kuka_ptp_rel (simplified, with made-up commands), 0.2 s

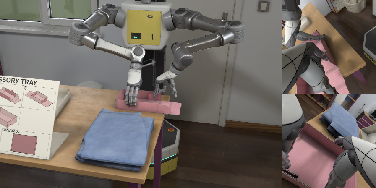R joints 82 28 -92 108 45 -79 106, 609 62 35, -6 0 -100, 100 0 -6, 104, tips 6 -33 119, 25 134 119, 7 134 120, -12 133 118. L joints 68 68 -75 116 101 -51 -35, 558 202 45, 0 11 -99, -1 99 11, 66, tips 9 6 134, 16 -105 136, 7 -47 81, -11 -43 72. Torso joints 657. Base. Camera 2023 365 716, -89 -18 -41, -20 98 1

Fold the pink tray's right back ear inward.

R: PTP_REL {A1 0.00, A2 -0.03, A3 -0.01, A4 -0.06, A5 0.02, A6 0.01, A7 -0.02}
R: SET_ring({ring_x 0.8, ring_y 1.2, ring_z -0.8})
L: PTP_REL {A1 -0.32, A2 0.04, A3 1.15, A4 -4.06, A5 3.15, A6 -1.82, A7 -4.83}
L: GRIP(66.0)
